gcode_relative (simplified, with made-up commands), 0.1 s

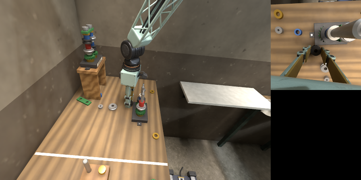R 804 210 26, 0 0 -100, -78 63 0, 48. Base. Camera 301 462 566, 68 -39 -62, -44 -89 8

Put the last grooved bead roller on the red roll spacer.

G91 G1 X0.0 Y0.0 Z5.0 A0.0 B0.0 C0.0 S34.8
